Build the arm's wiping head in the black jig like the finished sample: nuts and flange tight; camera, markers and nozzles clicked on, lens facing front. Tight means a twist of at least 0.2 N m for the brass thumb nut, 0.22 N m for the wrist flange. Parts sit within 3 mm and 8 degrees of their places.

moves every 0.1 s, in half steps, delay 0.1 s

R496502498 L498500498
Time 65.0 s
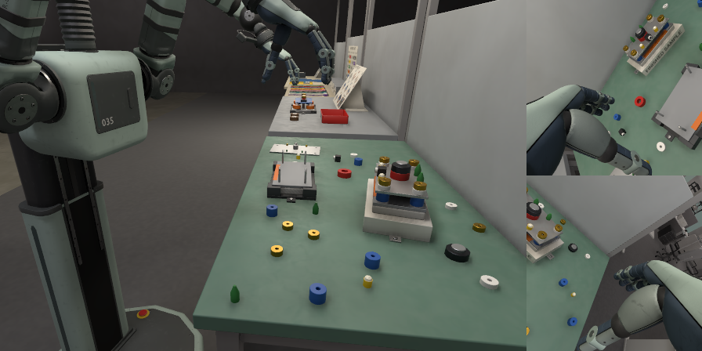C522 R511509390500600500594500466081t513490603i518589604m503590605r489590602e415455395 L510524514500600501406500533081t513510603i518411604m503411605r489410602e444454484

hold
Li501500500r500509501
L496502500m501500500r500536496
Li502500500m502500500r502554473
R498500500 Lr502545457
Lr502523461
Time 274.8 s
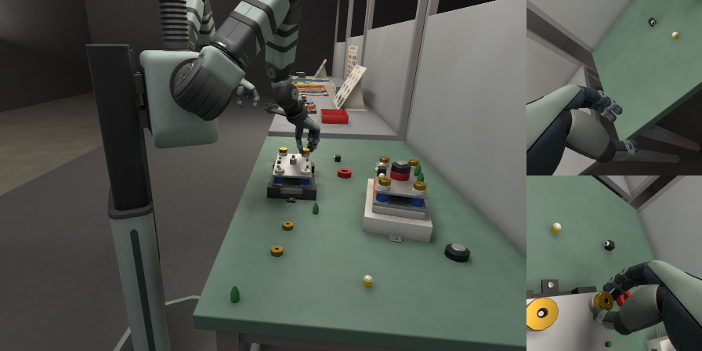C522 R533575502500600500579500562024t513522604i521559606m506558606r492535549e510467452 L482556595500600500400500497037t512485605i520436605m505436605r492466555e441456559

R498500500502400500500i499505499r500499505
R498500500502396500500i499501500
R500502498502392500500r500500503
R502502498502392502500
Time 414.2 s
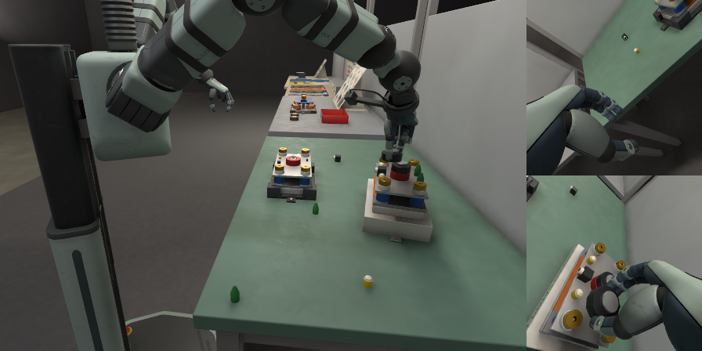C522 R568553427500600500557500582037t512514604i520564605m506563605r491535547e495478377 L457556572500600500400500498037t512485605i520436605m505436605r492466555e416456536

R426516585500474500500e506492524
R426516585500472500500
R426514587500472500500
R426514587500472502500t501514498i499493499
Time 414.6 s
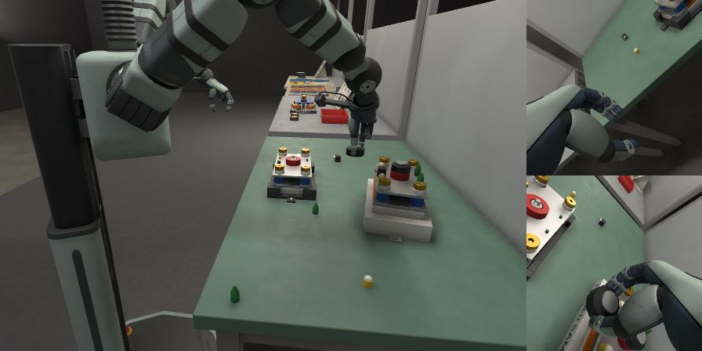C522 R553556445500600500540500592037t513513604i520564605m506563605r491536547e495476381 L457556572500600500400500498037t512485605i520436605m505436605r492466555e416456536

R426516585502472502500
R426516585502474500500
R426518585500474500500
R426518585500472500500
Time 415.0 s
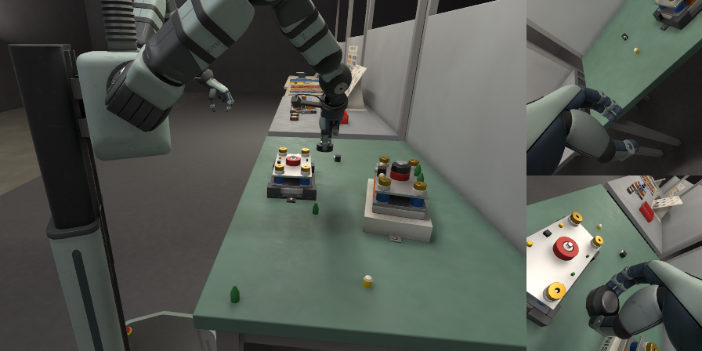C522 R538559463500600500521500598037t513514605i520564605m506563605r491536547e497474391 L457556572500600500400500498037t512485605i520436605m505436605r492466555e416456536

R431520579502472500500
R439522568502472500500t501513498
R457524547500474500500
R476524526500474500500
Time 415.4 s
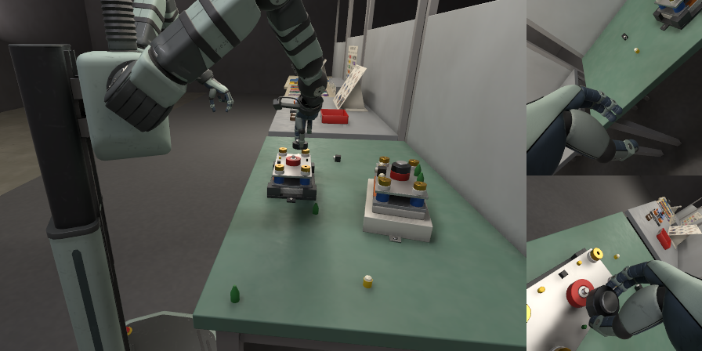C522 R524563481500600500501500600037t513514605i520564605m506563605r491536547e499475404 L457556573500600500400500498037t512485605i520436605m505436605r492466555e416456536

R491514509502484500500
R496506500
hold
hold
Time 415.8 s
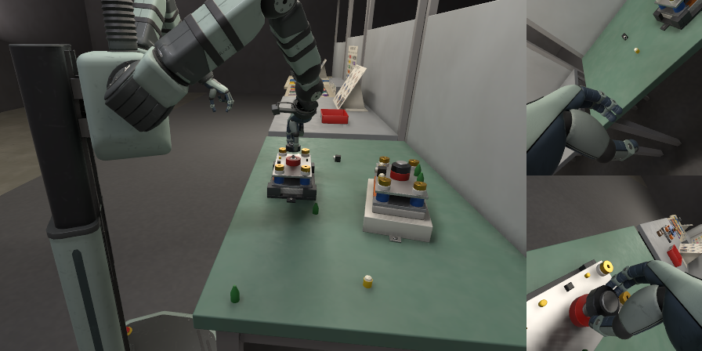C522 R521566485500600500489500599037t513514605i520564605m506563605r491536547e501477408 L457556573500600500400500498037t512485605i520436605m505436605r492466555e416456536

hold
hold
R502502496
hold
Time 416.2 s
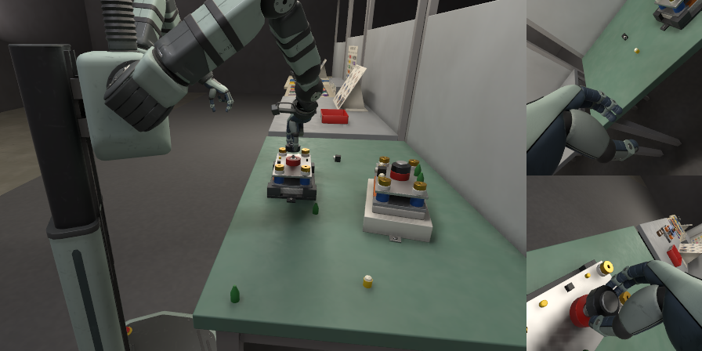C522 R521566485500600501490499599037t513514605i520564605m506563605r491536547e501477408 L457556573500600500400500498037t512485605i520436605m505436605r492466555e416456536

hold
hold
R500508496
R500516496
R500518496
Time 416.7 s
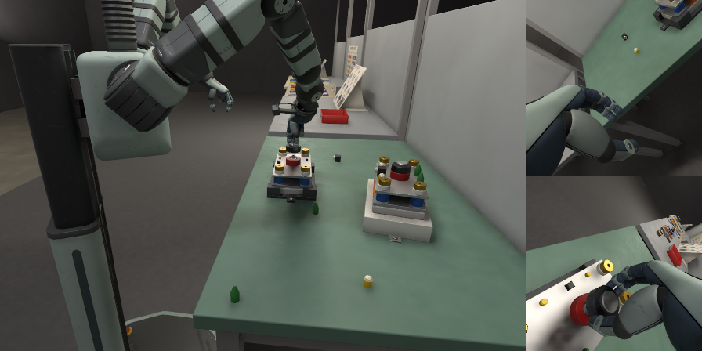C522 R521567484500600501490499599037t513514605i520564605m506563605r491536547e501477408 L457556573500600500400500498037t512485605i520436605m505436605r492466555e416456536

R500514496
R498510496e508510497
R498508498
R498506498t500512498m500495499
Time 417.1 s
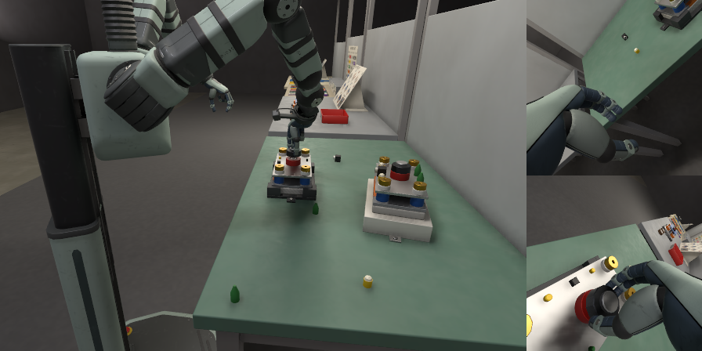C522 R522570484500600501490499599037t513514605i520564605m506563605r491536547e503479408 L457556573500600500400500498037t512485605i520436605m505436605r492466555e416456536

R498504498
R498504496
hold
hold
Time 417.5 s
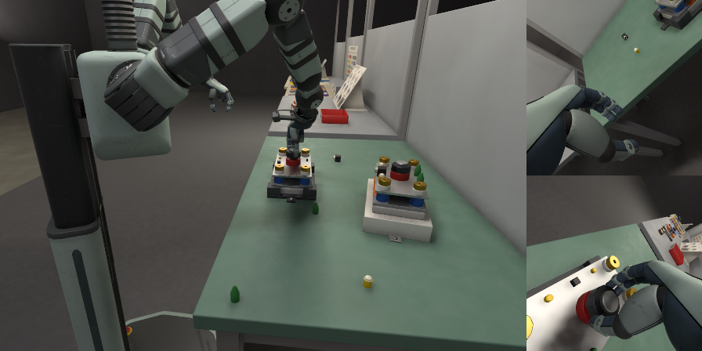C522 R521571484500600501490499599037t513514604i520564605m506564606r491536547e503480408 L457556573500600500400500498037t512485605i520436605m505436605r492466555e416456536

R498502496500540500500
R498502496498582500500i499493499
R498502496500602500500t501510499
R498502496500604500500
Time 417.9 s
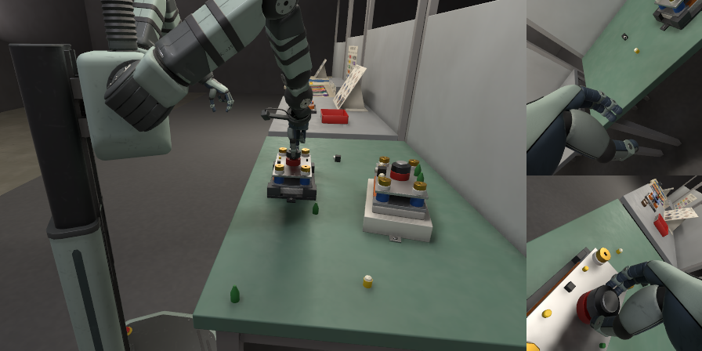C522 R521571484500600500526500596037t512514604i520564605m506564606r491536547e501477409 L457556572500600500400500498037t512485605i520436605m505436605r492466555e416456536

R498502496500604500500t502510499
R498504496500604500500
R498504496500604498500
R498504496498604498500t502509499
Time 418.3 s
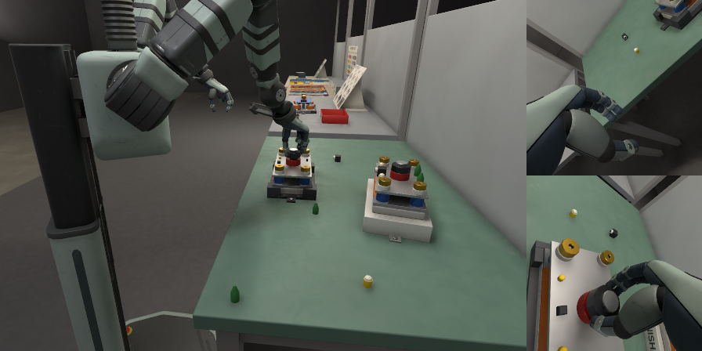C522 R521571484500600501585500553037t512514605i520564605m506564605r491536547e493471423 L457556573500600500400500498037t512485605i520436605m505436605r492466555e416456536

R498504496498604498500i499494499
R498506496500604500500t501507499i499495499m500496499e466536589
R498506498500604498500t500503500i500499500m500499500e491556573
R498506498500598500500t499500500i500501500m500501500e506566560
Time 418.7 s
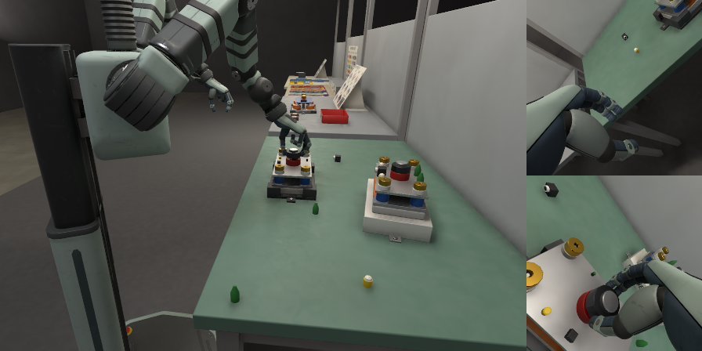C522 R521571484500600500598500482038t513513605i520564605m506563605r491536547e484474443 L457556573500600500400500498037t512485605i520436605m505436605r492466555e416456536

R496506498500564500500
R498504498500518500500t501500500i500501500m500501500
R498500496500458500500t501499500i500502500m500501500
R498498496500412500500t501497500i500503500m500503500
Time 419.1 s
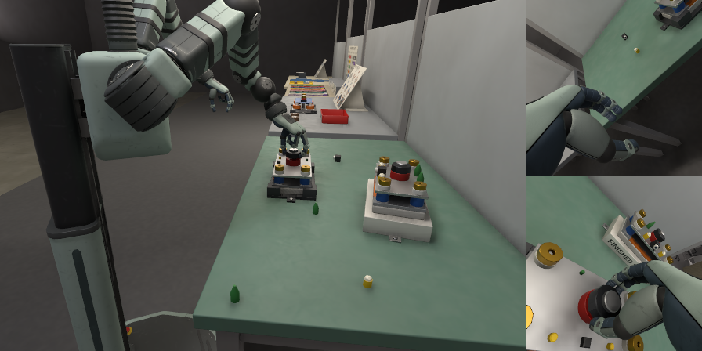C522 R521571484500600500588500452041t511512605i521565605m506565606r491536547e484482451 L457556573500600500400500498037t512485605i520436605m505436605r492466555e416456536

R498498496500390500500t501494500i500506500m500508500r500499502e534456413
R498500496500386502500t501496500m500506500r500499504
R500500496502386502500r500499504
R500500496502390502500m499500500r500499505e538484389
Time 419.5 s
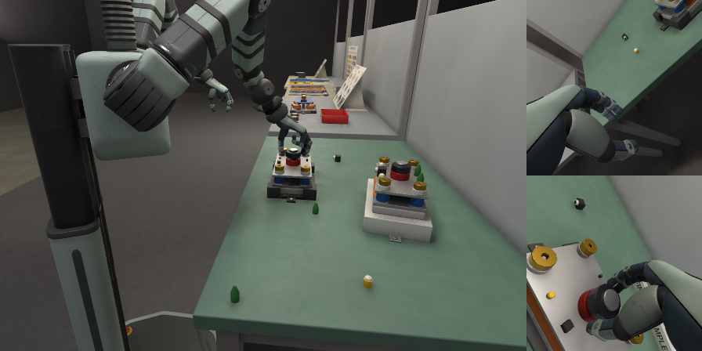C522 R521571484500600499596500527051t513508605i521571605m506572606r491535550e490474435 L457556572500600500400500498037t512485605i520436605m505436605r492466555e416456536

R500500498502390500500i499500500r500499504e518484413
R500498498502390500500m500499500r500499504e519498426
R502498498502388502500
R504502498502386502500
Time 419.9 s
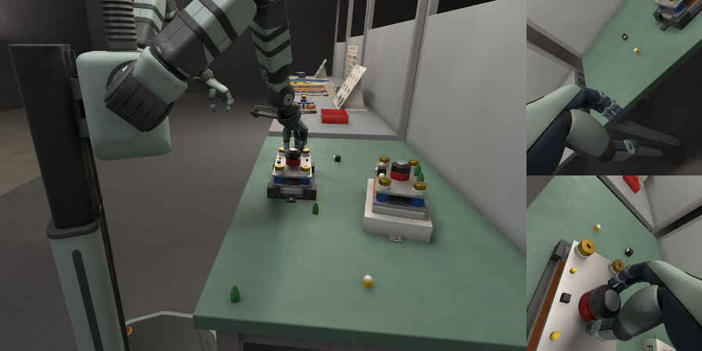C522 R521571484500600500549500587051t513507605i520571605m505571606r491534555e496472416 L457556573500600500400500498037t512485605i520436605m505436605r492466555e416456536

R506504498502384502500
R504502498500384500500
R500502498500382500500
R498502500500382500500
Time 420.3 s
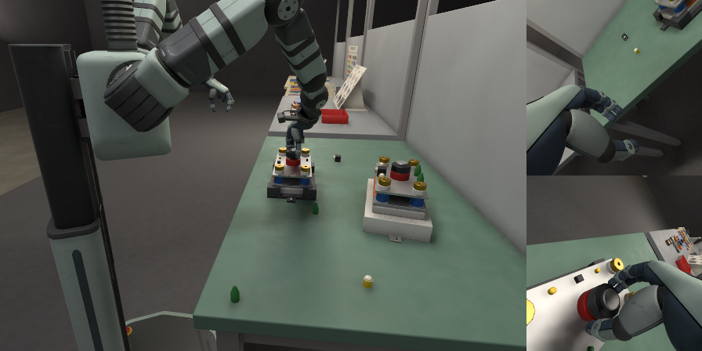C522 R522571484500600500468500595051t513507605i520571605m506571606r491534555e503480411 L457556572500600500400500498037t512485605i520436605m505436605r492466555e416456536

R498502500500384500500
R498502500500386502500t500501500i500499500m500499500
R498502498500386502500t500504500i500496500m500495500
R496502496500388500500t500505500i500495500
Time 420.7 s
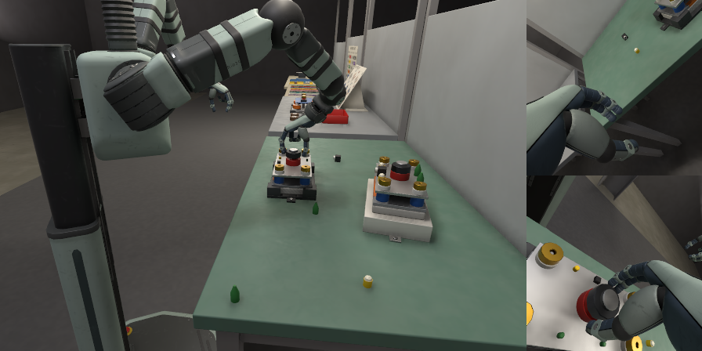C522 R522571484499600500408499540051t513508605i520571605m506571606r491534555e505490425 L457556573500600500400500498037t512485605i520436605m505436605r492466555e416456536

R496502496500422500500i500495500m500494500
R496502496498466500500t500504500i500495500m500495500
Rt500504500i500496500
R500500496t500501500i500499500m500498499
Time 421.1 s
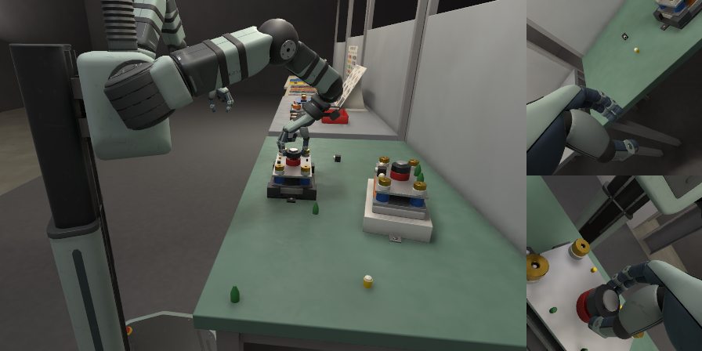C522 R521571484499600500400499495040t513512605i520566605m506565606r491534555e504498437 L457556573500600500400500498037t512485605i520436605m505436605r492466555e416456536

Rt500508499i500496499m500495498r500500499
R500502496500504500500t501516497i500493499m500492497r500500497
R500500496500534500500t502519496i499490498m499489497
R502500498500574500500
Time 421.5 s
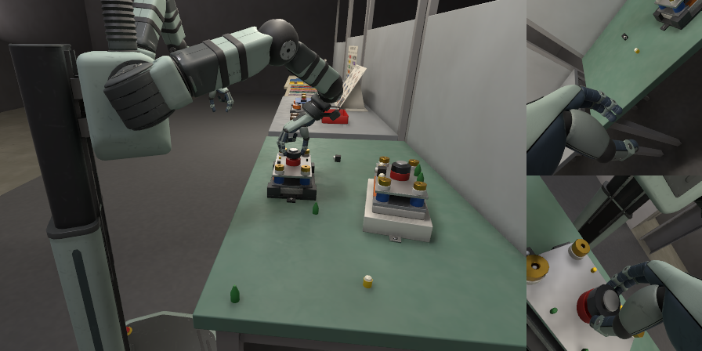C522 R521571484499600500400499498037t512515604i520565605m506564605r491534554e504498437 L457556573500600500400500498037t512485605i520436605m505436605r492466555e416456536

R502500496500598500500t502519496i499489498m499488497r500500498
R500498496500604498500t501517496m500489497r500500498
R500500496500606498500t501516497r500500498e499448422
R500500496502606500500i499490499m500490498r500500498
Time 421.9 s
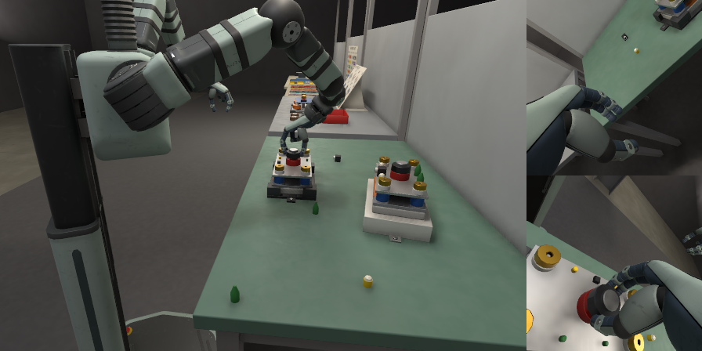C522 R522571484500600499421500562036t512515604i520565605m505564605r491534551e505489425 L457556572500600500400500498037t512485605i520436605m505436605r492466555e416456536

R498500494502604500500t502515497i499491499m500491498r500500498
R498500496500604500500t502514497i499492499r500501498
R498500496500604500500t502512498i499493499m500492498r500501498
R496500496500604498500t502511498m500493498r500501498
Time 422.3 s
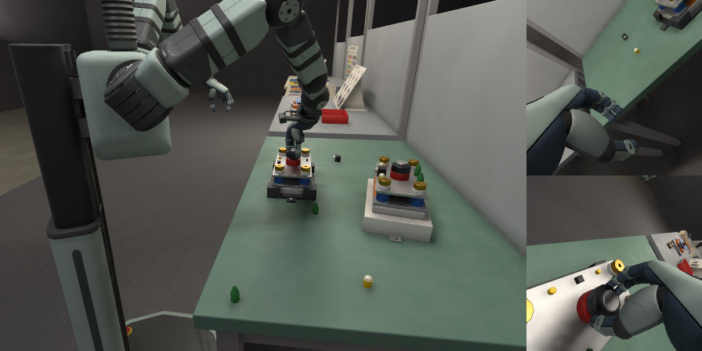C522 R522571484499600500485500599037t513514604i520564605m505563605r491535549e503480411 L457556572500600500400500498037t512485605i520436605m505436605r492466555e416456536

R496500496498604498500i499494499
R496500496498604500500t502510498r500501499
R494500496500604500500
R494500498500604498500t501511498
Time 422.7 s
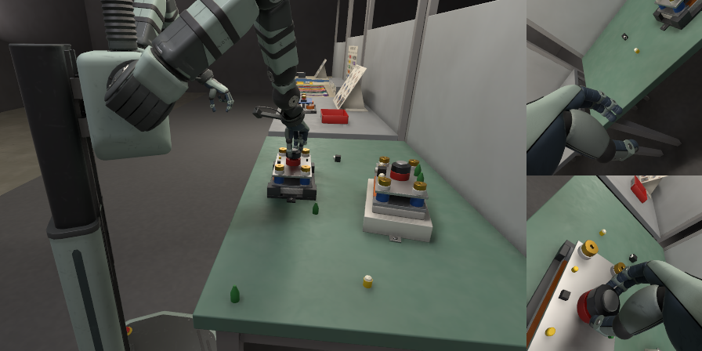C522 R521571484499600500556500583037t513514604i520565605m505564605r491536547e497473414 L457556573500600500400500498037t512485605i520436605m505436605r492466555e416456536

R494500498498604498500t501512498i499492499m500492498
R496502498498604500500t502513498
R496502500500604500500t502514498
R496502500500606498500t502512498i499493499m500493498e468538586
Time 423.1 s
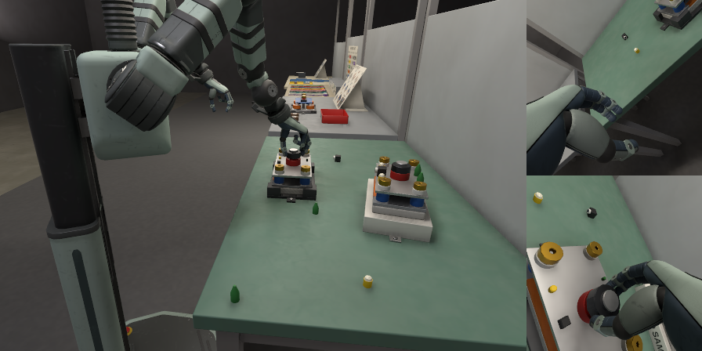C522 R521571484500600500597500523037t513514604i520564605m506563605r491536547e486470434 L457556573500600500400500498037t512485605i520436605m505436605r492466555e416456536

R498502500498606498500t501505500i500497500m500497500e495558571
R498502502500602500500t500500499i500501500m500501500e514572559
R496502500500572500500t501500500e515556539
Rt501500500i500502500m500501500
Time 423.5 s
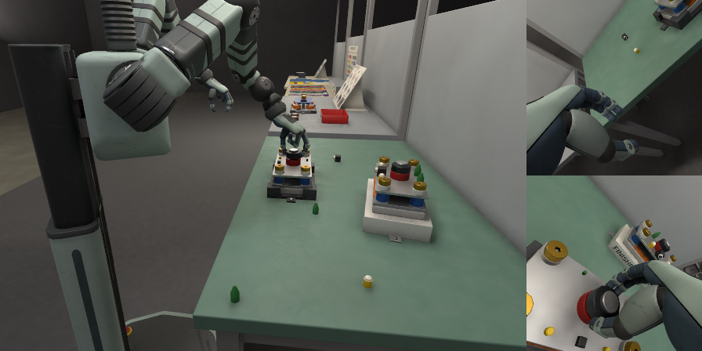C522 R521571484501600500588499453040t512512604i520565605m506564606r491536547e484480449 L457556573500600500400500498037t512485605i520436605m505436605r492466555e416456536

R496504496498470502500t501500500i500502500m500501500
R496502496500418502500t500498500i500503500m500502500
R498500494500392502500t500495500i500506500m500507500r500499502
R498500494502386502500m500507499r500499504
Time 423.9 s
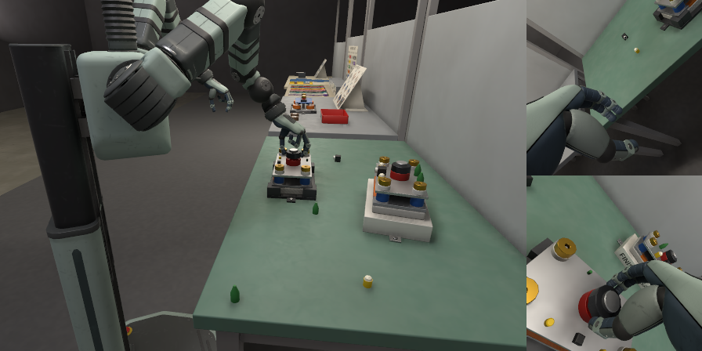C522 R521571484500600500598500482043t513511604i520568605m505567606r491536547e487479446 L457556573500600500400500498037t512485605i520436605m505436605r492466555e416456536

R498502496502386500500i500503500m500505499r500498505e550480386
R500500498502390500500m500501500r500499505e544488387
R502500498500390502500m500499500r500499504e521484406
R502498498500386502500r500500503e513488427
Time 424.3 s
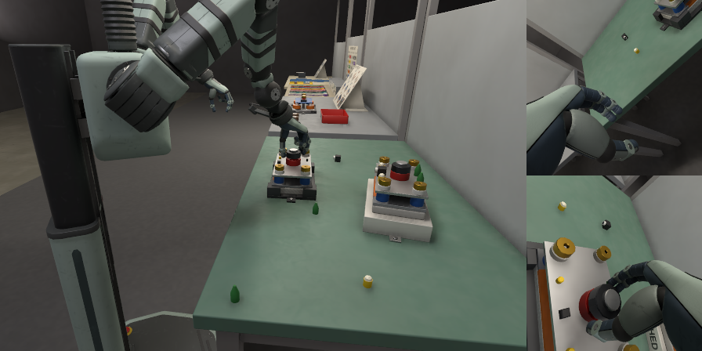C522 R521571484500600500581500558052t513507604i520571605m506573605r491534553e495474424 L457556572500600500400500498037t512485605i520436605m505436605r492466555e416456536

R500498498502384500500
R502500500504384500500r500500501
R506504498502384502500
R506504498500384502500
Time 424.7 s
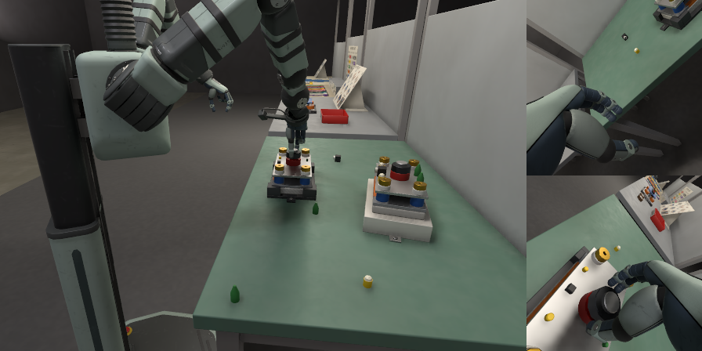C522 R521571484500600500513500599052t513507604i520571605m506572605r491534555e499475411 L457556572500600500400500498037t512485605i520436605m505436605r492466555e416456536

R502502500500384502500
R498502500500384500500
R498502500500384500500
R498502500500384500500t500501500
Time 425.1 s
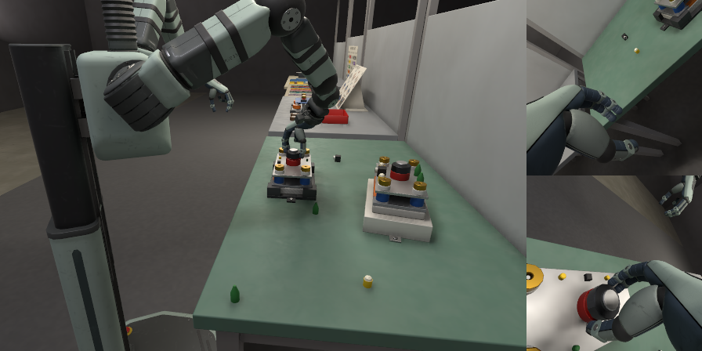C522 R522571484500600500435500576052t513507604i520571605m506572605r491534555e504484417 L457556573500600500400500498037t512485605i520436605m505436605r492466555e416456536

R498502498500384502500t500505500i500496500m500496500
R498502496500386502500t500506500m500495500
R498500496500420500500i500495500m500495500
R496500496498464500500t500504500i500495500m500495500
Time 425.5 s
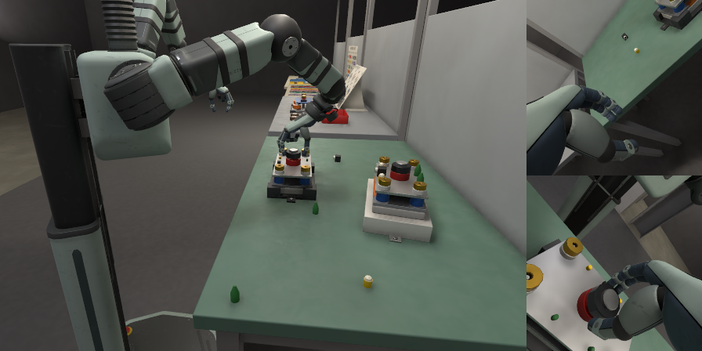C522 R522571485499600500400499504044t513511604i520568605m506568605r491534555e505496433 L457556573500600500400500498037t512485605i520436605m505436605r492466555e416456536

Rt500501500i500499500m500498500
R500502496500500500500t500505500i500498500m500498500
R500502496t501513498i499495499m500496499r500500498
R498502498500502500500t502520496i499491498m500491497
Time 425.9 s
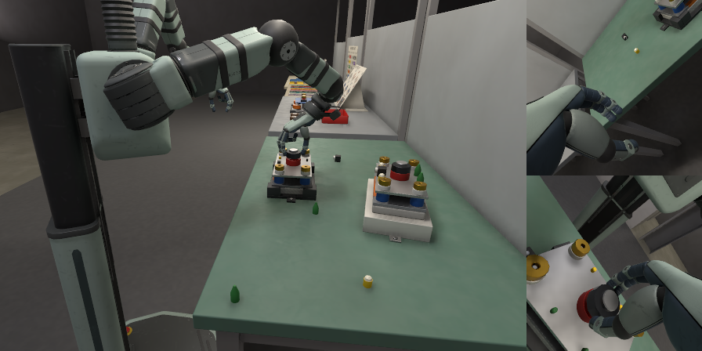C522 R522571484499600500400499497040t513514604i520567606m505566605r491534555e504498437 L457556572500600500400500498037t512485605i520436605m505436605r492466555e416456536

R498502496500534500500t502518496r500500497
R498502496500578500500t502519496i499489499m499489498
R500500494500608498500t501518496r500500498
R498500494500614500500t501513498i499492499m500493499r500500498
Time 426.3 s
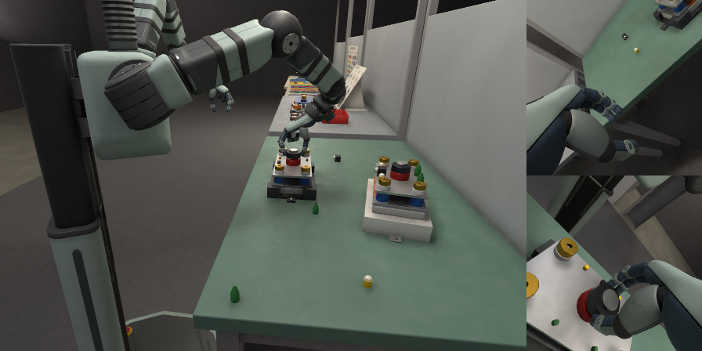C522 R522571484499600500405500532037t513515604i520565605m505564605r491534552e505494432 L457556573500600500400500498037t512485605i520436605m505436605r492466555e416456536

R498502494500616500500t501515497i499492499m500493498r500500498e496448418
R498502496500616500500m500492498r500500498
R498502494500614498500t503517497r500501498
R498502494500614498500t503516497r500501498
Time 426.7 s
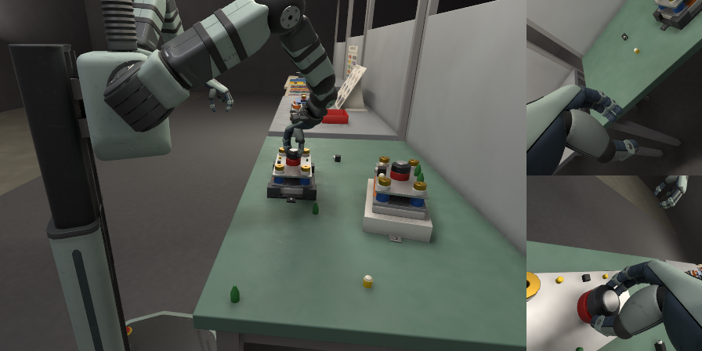C522 R522571484499600500460500592037t512515604i520565605m505564605r491534550e504483416 L457556572500600500400500498037t512485605i520436605m505436605r492466555e416456536

R498502496500616500500t503515497m500493498r500501498
R496502496500616500500
R494502496500614500500t502514498i499493499r500501499e461464543
R494502498498612498500e470480560
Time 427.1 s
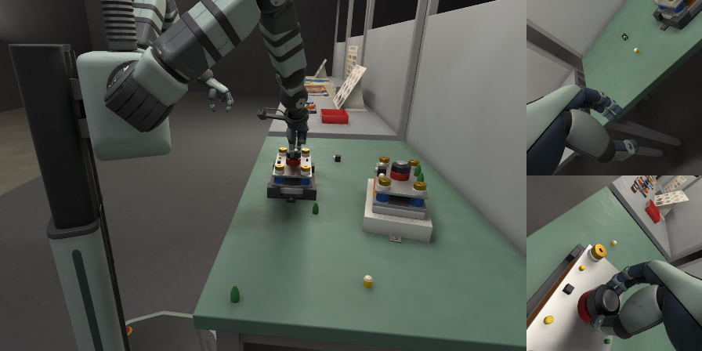C522 R521571484500600500540500592037t512515604i520565605m505565605r491535548e498474412 L457556572500600500400500498037t512485605i520436605m505436605r492466555e416456536

R496502498498610498500t502514497i499492498e479498574
R496504498500610500500i499491499
R498504498500612500500
R498504500498614498500t502515497m500492498
